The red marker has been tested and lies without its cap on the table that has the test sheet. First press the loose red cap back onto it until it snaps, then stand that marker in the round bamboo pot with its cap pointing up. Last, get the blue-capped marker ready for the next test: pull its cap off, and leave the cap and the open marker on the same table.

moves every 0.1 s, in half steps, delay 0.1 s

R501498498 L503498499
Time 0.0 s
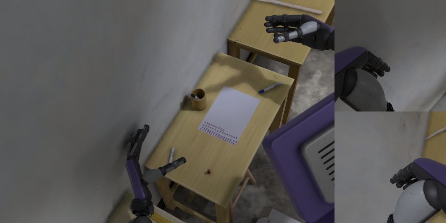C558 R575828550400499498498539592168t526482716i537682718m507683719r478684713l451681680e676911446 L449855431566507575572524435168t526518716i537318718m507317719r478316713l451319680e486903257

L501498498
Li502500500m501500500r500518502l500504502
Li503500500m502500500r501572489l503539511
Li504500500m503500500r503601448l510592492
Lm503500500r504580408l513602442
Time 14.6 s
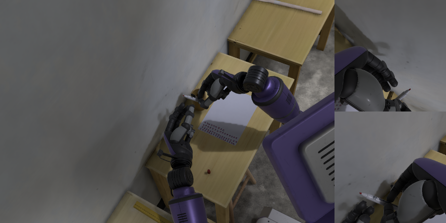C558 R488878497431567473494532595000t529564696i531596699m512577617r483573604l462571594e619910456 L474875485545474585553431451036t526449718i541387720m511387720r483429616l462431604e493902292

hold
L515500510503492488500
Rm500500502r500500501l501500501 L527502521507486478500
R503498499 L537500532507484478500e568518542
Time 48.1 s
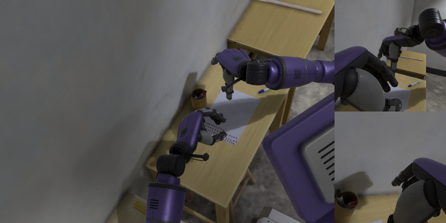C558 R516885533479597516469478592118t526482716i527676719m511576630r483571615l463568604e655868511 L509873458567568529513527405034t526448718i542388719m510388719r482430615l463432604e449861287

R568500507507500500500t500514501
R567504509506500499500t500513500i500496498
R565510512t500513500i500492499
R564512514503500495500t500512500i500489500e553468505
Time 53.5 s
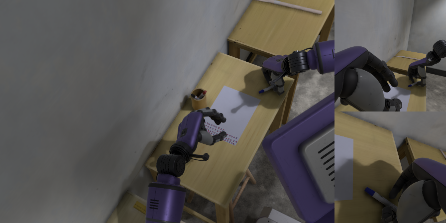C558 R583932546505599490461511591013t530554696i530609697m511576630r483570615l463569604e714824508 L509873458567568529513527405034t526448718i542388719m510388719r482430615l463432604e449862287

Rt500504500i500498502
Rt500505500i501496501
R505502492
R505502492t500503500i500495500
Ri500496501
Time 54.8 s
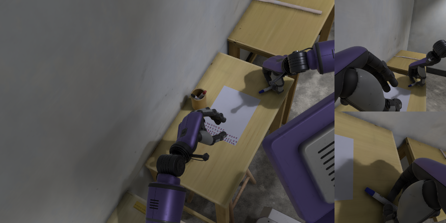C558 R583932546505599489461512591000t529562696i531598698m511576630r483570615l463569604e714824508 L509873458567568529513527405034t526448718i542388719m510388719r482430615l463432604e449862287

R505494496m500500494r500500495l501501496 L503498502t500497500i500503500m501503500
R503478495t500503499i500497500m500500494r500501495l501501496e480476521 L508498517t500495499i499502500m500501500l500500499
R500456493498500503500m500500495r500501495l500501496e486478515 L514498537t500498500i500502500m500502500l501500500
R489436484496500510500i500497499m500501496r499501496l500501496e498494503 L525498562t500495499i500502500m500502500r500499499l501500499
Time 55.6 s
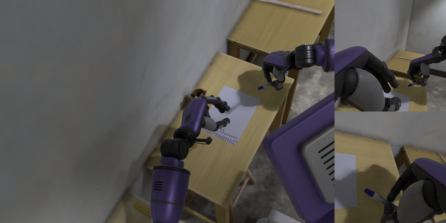C558 R579919542494599486461510591000t529564695i531597698m512577617r482572604l462571594e723834497 L514873473568568527512527404026t526444717i541392719m511391719r483430615l463432604e455859306

R443468429479498548500e518568445 L537502596e544482589
R446468431479500548500e511562448 L544510589e530462577
R450472436481500545500e505560451 L553526578e520448567
R457476445484500542500e499558457 L560546559e513454551
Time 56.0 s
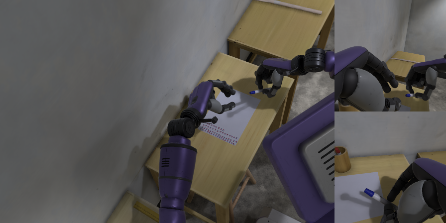C558 R565911526464589473456509589000t529564695i531597698m512577617r482573604l462571594e729849482 L522873494569568526510526404027t526445717i541391719m511391719r483430616l463432604e463853326

R465478454485502535500e492550467 L560556535e509466534
R480486471491502522500 L538542514e505486515
R493492489 Le504498505
R499496497498500503500
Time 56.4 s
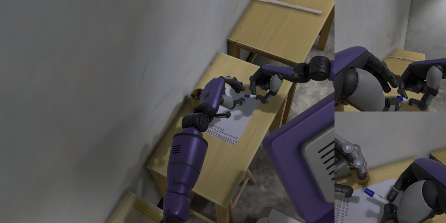C558 R555906515443574464454507588000t529564695i531597698m512577617r482573604l462571594e732859472 L535884505568568526511526404028t526445717i541391719m511391719r483430616l463432604e465844334

hold
L504500498
hold
hold
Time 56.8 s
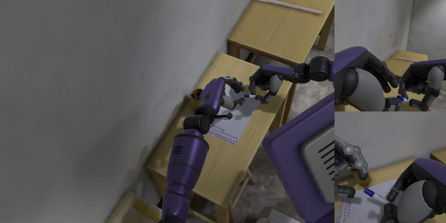C558 R554905515441572464454507588000t529564695i531597698m512577617r482573604l462571594e732859471 L535884505567568529513527405028t526445717i541391719m511391719r483430616l463432604e464843334

L520512498503496502500e507506507
R503498499 L538530500506492501500e508510505
L543534506506494501500e520522510
L534526507
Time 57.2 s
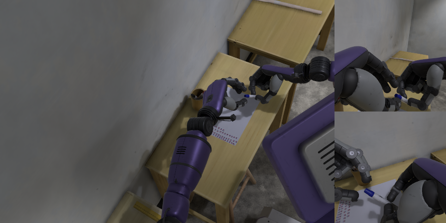C558 R554905515441572464454507588000t529564695i531597698m512577617r482573604l462571594e732859471 L537886506566568531515529405028t526445717i541391719m511391719r483430616l463432604e464842334

L525518506
L518512504
L512504500
hold
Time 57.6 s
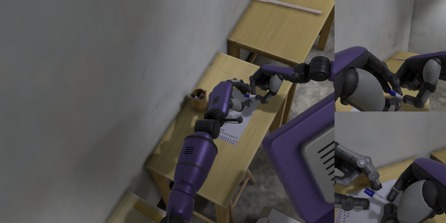C558 R554905515441572464454507588000t529564695i531597698m512577617r482573604l462571594e732859471 L543893508566568533516531406028t526445717i541391719m511391719r483430616l463432604e467844336

hold
L504496498
hold
Lt500496500i500505500m500504500
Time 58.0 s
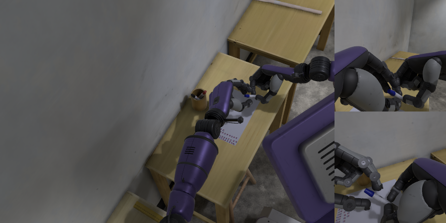C558 R554905515441572464454507588000t529564695i531597698m512577617r482573604l462571594e732859471 L544893508565568534516531406028t526445717i541391719m511391719r483430616l463432604e467844336

L505496496
Lt500496500i500505500m500504500
Lt500496500i500505500m500504500
Li500505500m500504500
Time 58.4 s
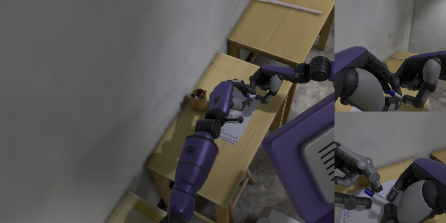C558 R554905515441572464454507588000t529564695i531597698m512577617r482573604l462571594e732859471 L544893508565568534516531406019t526441717i541396719m511395719r483430616l463432604e467844337

Lt500496500i500505500m500504500
Lt500496500i500505500m500504500
Rt502503499i501496498 Lt500496500i500506500m500504500
Lt500496500i500506500m500504500
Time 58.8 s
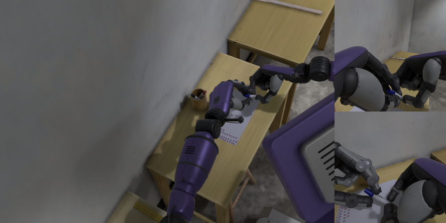C558 R554905515441572464454507588000t529564695i531597698m512577617r482573604l462571594e732859471 L544893508565568534516531406008t527436717i541403720m511400719r483430616l463432604e467844337

Rt501504499m500501499r500501499l501501499 Lt500501500m500505500
Lt500497499i499503499m500501499
Rt501504499m500501498r500501498l501501498 Lt501488496i499505497m500503497r500499496l500499496
Lt502480494i498507497m500506497r500500495l501500495
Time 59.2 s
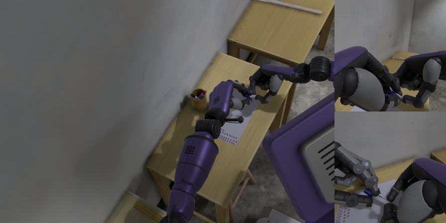C558 R554905515441572464454507588000t529564696i532597698m512577616r483573603l462571594e732859471 L544893508565568534516531406004t526436718i542408720m511404720r483430616l463432604e467844337

Lt502480494i498508497m499508497r500500495l501499496
Ri500495498m500500498r499501498l500500499 Li498509497m499509496r500499495l501499496
Li497510496r500499495l501499496
Rt501505498m500501497r500501497l500501498 Lm500510496r500499495l501499496
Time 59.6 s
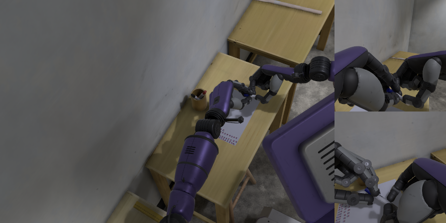C558 R554905515441572464454507588000t530564696i531597698m512578614r482574601l462572592e732859471 L544893508565568534516531406000t527431717i542409719m510403719r483429609l463430598e467844337

Lr500499495l500499496
Li498507497r499499495l500499496
Rm500500498r499501498l501500499 Lm500510495r499499495l500499496
hold
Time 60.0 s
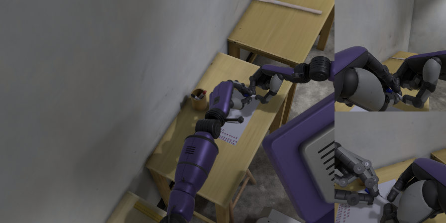C558 R554905515441572463454507588000t530564696i531597698m512579611r483575599l461573590e732859471 L544893508565568534516531406000t527431717i541409719m511403719r483429602l462428593e467844337

Lr500498498l500499498
hold
Lr499497499l500499499
hold
Rt500502499i500497499l501500500
Rt499500500i500499500l500500501
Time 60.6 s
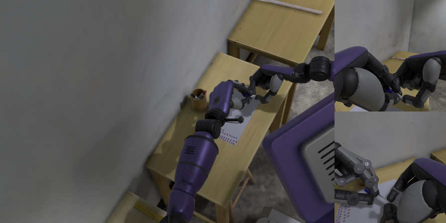C558 R554905515441572463454507588000t530564696i531597698m512579610r482575598l461573589e732859471 L544893508565568534516531406000t527431717i541409719m511403719r482426599l461427589e467844337

Rt500498500i500502500l500500501
Rt500497500i500503500l501500500
Rt500496500i499504500l501500500
Rt500494500i499508500m500499505r500499503l501499503
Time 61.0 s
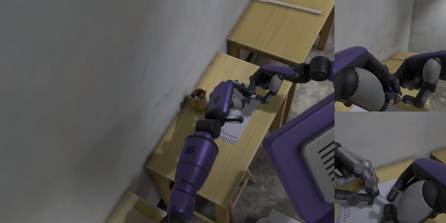C558 R554905515441572464454507588000t529562696i531598698m512579610r482575598l461573590e732859471 L544893508565568534516531406000t527431717i541409719m511403719r482425598l461426589e467844337

Rt500497500m500497512r501494506l502495505
Rm499497513r500497510l501498505
Rm499500511r500499506l502496506
Rm499501508r500500504l501499509 Lt500484494i498507498m499510495r500499499
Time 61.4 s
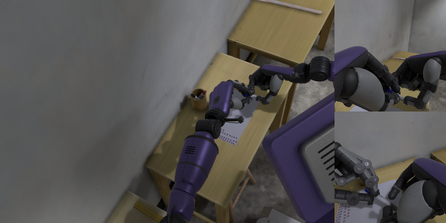C558 R554905515441572464454507588008t529557696i530607698m511576621r483570605l462569594e732859471 L544893508565568534516531406000t527431717i541409719m511403719r482425598l461426589e467844337

Rm500500504r500500504
Rm500500503l501501505
R499502497r500500504
R494508494r500500504
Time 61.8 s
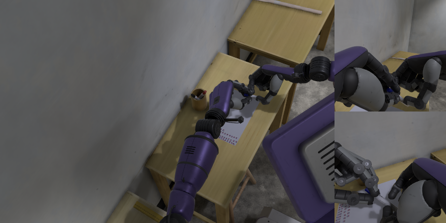C558 R554905515441572464454507588008t529557696i530608698m511576628r483571611l462568603e732859471 L544893508565568534516531406000t527431716i541409719m510404718r482425598l461426589e467844337

R494508494
Rr500500502
R502498497
hold
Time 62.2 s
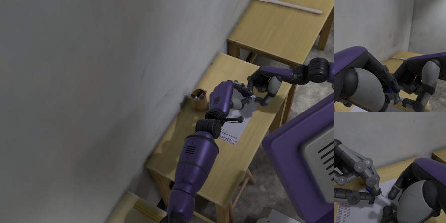C558 R553907514441572463454507588008t529557696i530608698m511576629r483571615l463568604e731860472 L544893509565568534516531406000t527431716i541409719m510404718r482425598l461426589e467844337

Lt499484495
Rt500505500i500494500
hold
Ri500494500
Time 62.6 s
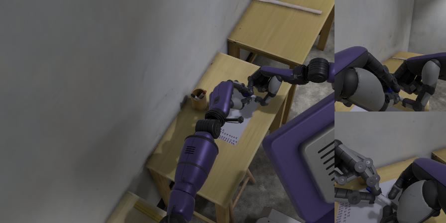C558 R553907514441572464454507588006t529559696i530606699m511576629r483571615l463568604e731860471 L544893508565568534516531406000t527431717i541409719m510404718r482425598l461426589e467844337

Rt500502500i501494499
Rt500502500i501494499
Rt500498500i500498499
Rt501504498i501494497m500500499r500500498l500500498
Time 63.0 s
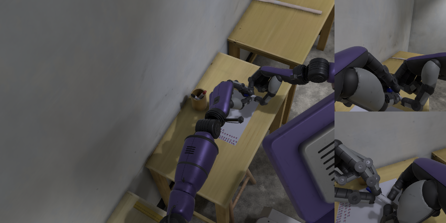C558 R553907514441572464454507588000t529562696i531601699m511576629r483571615l463568604e731860471 L544893509565568534516531406000t527431717i541409719m510404718r482425598l461426589e467844337

Rt501510495i502489494m500500495r500500495l501500495
Rt502515494i503485492m500499494r500500495
Rm500500494r500500495l501501496
Rt501515495i502485493m500500494r500501495l501501496
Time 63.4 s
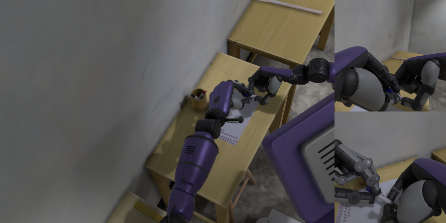C558 R553907514441572464454507588000t530563695i532599697m511576626r483570611l463569601e731860471 L544893508565568534516531406000t527431717i541409719m510404718r482425598l461426589e467844337

Rm500500495r500501495l501501496
Rm500500495r500501495l501501496 Lt498484494
Rt502514494m500500495r499501495l500501496
Rm500500495r499501495l500501496
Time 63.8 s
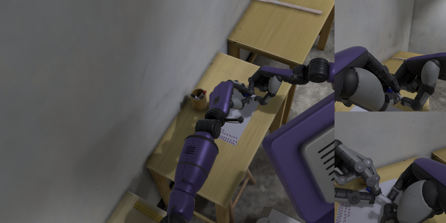C558 R553907514441572464454507589000t529564695i531598698m511576618r483571605l463570595e731860472 L544893508565568534516531406000t527431717i541409719m510404718r482425598l461426589e467844337

R504500498m500501496r499501496l500501497
R506500499m500502497r500502497l500501497 L500494496
R506502501 L499490494
R506502501m500502498r499503499l500501499 L496488495
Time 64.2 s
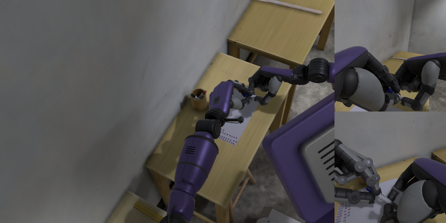C558 R553907514441572464454507588000t530564695i531598698m511576612r483572600l462572591e731860471 L544893508565568533516531406000t527431717i541409719m510403718r482425598l461426589e467844336

R507504500 L496488495
R509506501 L494486494
R508508503 L492484495
R510508504 L490484494
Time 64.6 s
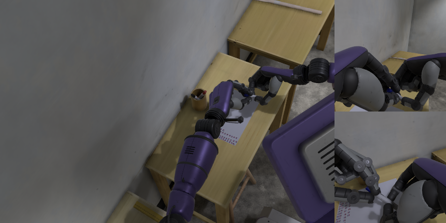C558 R553907514441572464454507588000t530563695i531598697m511579610r482575598l461573589e731860471 L544893508566568533516531406000t526431717i541409719m510403719r482425598l461426589e467844336

R511510505 L490482494
R507502500 L495486492
R507504500 L497488493m500511495
R509506501 L493486493
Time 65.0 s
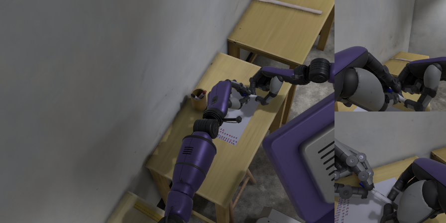C558 R554909515441572463454507588000t530563695i531598697m511579609r482575598l461573589e732860470 L542890508565568534516531406000t526430716i541409719m510403719r482425598l461426589e465843335

R511508502 L491480492
R512510503 L489476491
R511510502 L491482492
R507504500 L497492493
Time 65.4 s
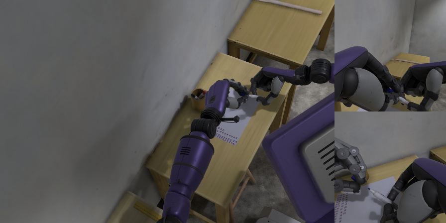C558 R556911515441572464454507588000t530563695i531598697m511579609r482575598l461573589e733859469 L539887506565568534516531406000t526431716i541409719m511403719r482425598l461426589e463841334

L502496497
hold
hold
R511498509505500492500t501511496i502489495r500501499 L494506472498498511500t498489497i499505498m500509496
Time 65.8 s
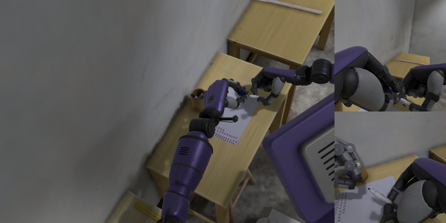C558 R557911516441572464454507588000t530563695i531598697m511579609r482575598l461573589e734859469 L538886506565568534516531406000t526431716i541409719m511403719r482425598l461426589e463841333

R522498518511502486500t501508497i501492497 L483516447498498522500t498492498i499504499m500507497
R526492523513502482500t501506498i501494498 L476518436498496529500t498494498i500503499e456458465
R526494523514502481500t501505498i501495498 L477522434496498528500t498495498i500501499m500506497e467482466
R527496529515502479500t501504498i501496498 L480528433494500529500t498496499i500501500m500505498e474500463
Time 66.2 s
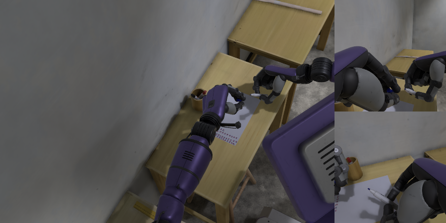C558 R561912519447579469456506590000t529563695i531598698m511579609r482575598l461573589e733858470 L533889498555576535515533407000t526432717i542409719m511403719r482425598l461426589e455835328

R531498533519502477500i501497498 L477538427494502536500i499500500e474498463
R537496539522502472500t500503499 L478536418494500536500t499496499m500504498e472492461
R544496546527502465500i500497499m500500501 L477538412493500538500r500500501l501501501
R547496550529504461500m500500502r500500501l501500501e458444590 L474540413491500537500t499497499l501501502
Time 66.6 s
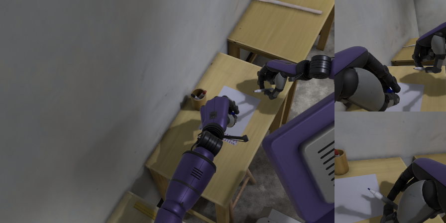C558 R568912527461590482459501591000t529562695i531599698m511579609r482575598l461573589e732854475 L525896484534587536511534407001t526433718i542408719m511403719r482425598l461426589e450840316

R545500552527504460500t501503499i500497499m500499503r500499502l501499502e454434596 L473544415488502538500r500501502
R544506551523502460500e446428603 L472546419488502538500m500504499r500501502l501501502
R533530546507500462500m500499502r500499502l501499502e435418612 L471554440478502531500
R518554539490500468500m500500502e420412617 L474568463463502522500r500500501
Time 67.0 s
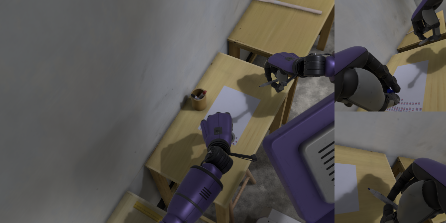C558 R580913540486599501461494592000t530562695i531599698m511578612r483574600l461572591e728844487 L516904466507594534505534406001t526433718i542408719m511403719r483426601l461428591e446842307

R507560530483500478500e425414602 L477568500453504511500l501500501
R504550519484498488500m500500502r500500501l501500501e441436572 L488562523452504501500r500500501
R504534505490498496500e459466543 L496542521467502496500
R504524500e475488522 L501530510485500498500
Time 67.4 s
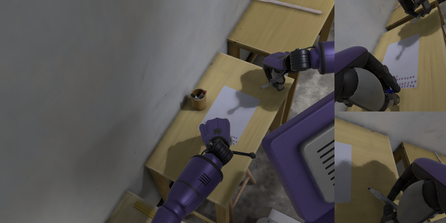C558 R582925545504600492461509592000t530562695i531599698m511578614r483574602l462572592e716831504 L511918462499599511502511401001t526433718i542408719m511403719r483426602l462428592e448828320

R505520496 L500526500
R504516493 L501520498
R505510496 L501512498
hold
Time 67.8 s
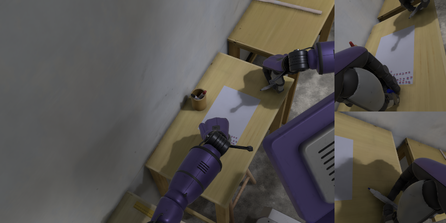C558 R583931546505599489461512591000t530562695i531599698m511577615r483574602l462572593e715831505 L511926463501600499501499400001t526433718i542408719m511403719r483426602l462428593e451828325

hold
L503498499502500501500
hold
hold
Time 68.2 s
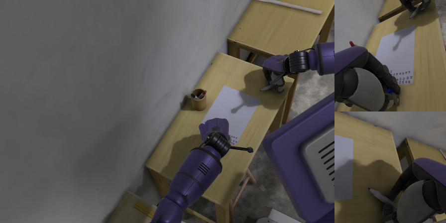C558 R583931546505599490461511591000t530562695i531599698m511577615r483574602l462572593e716831504 L510927464500600500501500400001t526433718i542408719m511403719r483426602l462428593e451829325

R502498497t500502499i500498499 Lt500497499m500503499
R502500497t500501500i500499500 L502500497t500499500i500501500m500501500
Rt500499500i500501500 Lt500501500i500499500m500499500
Rt500498500i500502500 Lt500502500i500498500m500498500
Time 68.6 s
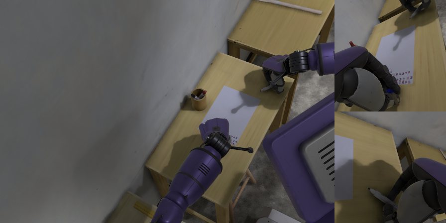C558 R583932546505599490461511591000t529562695i531600699m511577615r483574602l462572593e716831504 L511927463500600501501501400002t526433718i542408720m511403720r483426602l462428593e451829325

Rt500497500i499503500 Lt499504500i500496500m500497499
Rt500496500i499504500 Lt499505500i500495500m500496500
Rt500495500i499508499m500498505r500498504l501498504 Lt500507500i500489501m500494500r500502504l500501503
Ri499508499m500497507r500496506l501498507 Lt500507500i500489500m500495500r500504506l500500505
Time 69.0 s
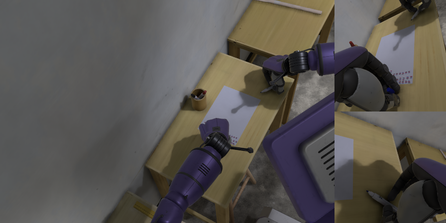C558 R583932546505599490461511591006t529558695i530603699m511577615r483574602l462572593e716831504 L511927463500600500501500400008t526436717i542404720m511399719r483426602l462428593e451829325

Rm500498507r500497506l501498507 Li499492499r500503506l501503508
Ri500501500m500499506r500498505l501499506 Lt500499500r500502505l501502506
Ri500499500r500500504 Li499501500r500500507l501502506
Rm499500504r500500504l500500503 Lt501495499i499505499m500502499r500499502l501500500
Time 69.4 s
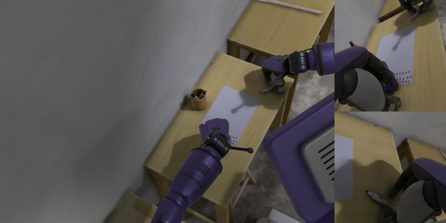C558 R583932546505599490461511591012t529555695i530610698m512574624r483570610l463569601e716831504 L510927463500600500501500400022t526442717i542392719m511394719r483430610l462431601e451829325

Rm499501503 Li500505499r500499496l501499496
Rm500501503r500501503 Lr500500496l501500497
Rm500502502 Lt500502501i500499501m500498501r499500500l501500500
Rm500502502 Lt500506501i500496501m500495501r500500504l500500503
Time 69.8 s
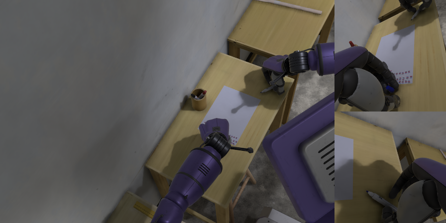C558 R583932546505599490461511591011t529555695i530610698m511574627r483570614l462568604e716831504 L510927463500600500501500400015t527438716i542396719m511396718r483430610l463431600e451829325

Lt500507501i500495500l500500503
Lt500507501m501496501r500500504l500500503
Lt500505501i499498500m501498500l500501502
R504496498 L501498498t500504500m501498500
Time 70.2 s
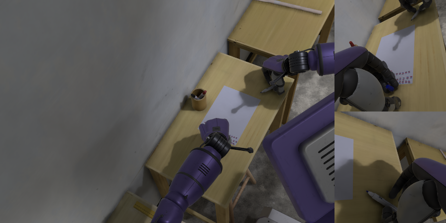C558 R583932546505599490461511591012t529555695i530610698m511576629r483571616l462569604e716831504 L510927463500600500501500400026t527443717i542391719m511391719r483430614l463431603e451829325

R504494498 L503496499
R504488498i500499500 L503490499t499503500l501500500
R503480495 L503480499t500499500i499501500
R503468495e479480522 L501466498
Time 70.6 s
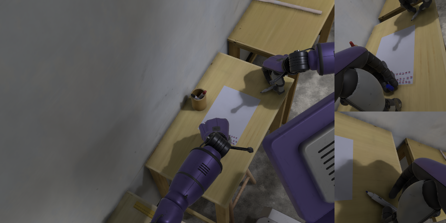C558 R583931546505599490461511591012t529555695i530610698m511576629r483571616l462569604e716831504 L511926464500600500501500400031t526447717i542389720m511390719r483430615l462432604e451828325

R502452497e480472525 L502452497t500498500i499502499m500501500
R502454497e479470527 L504452498
R500472496e472470530 L503472499
Li500502500
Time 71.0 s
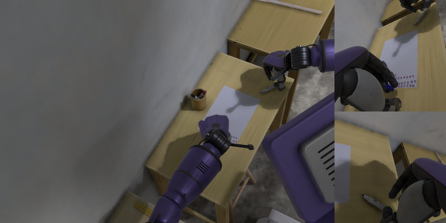C558 R583922546504599490461510592012t529555695i530610698m511576629r483571616l462569604e718831503 L510917463500600501501501400029t526446718i541390719m511391719r483430616l463432604e450824324

Lm500499501
hold
hold
hold
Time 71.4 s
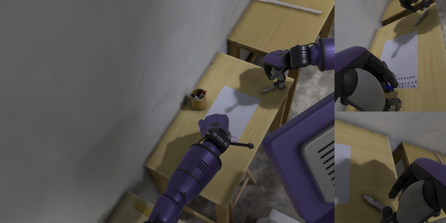C558 R583922546505599490461511591012t529555695i530610698m511576629r483571616l462569604e717831503 L510917463500600500501500400029t526446718i541391719m511391720r483430616l463432604e450823325

hold
hold
hold
L502516497
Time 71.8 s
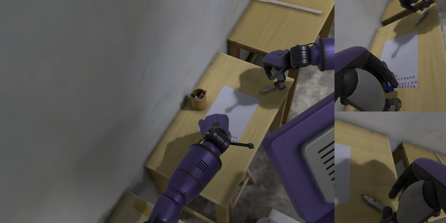C558 R583922546505599490461511591012t529555695i530610698m511576629r483571616l462569604e717831503 L510917464500600500501500400028t526446718i541392719m511390720r483430616l463432604e450823325

L502536497
L502544497i500500501m500500499
L501534498
L503518499
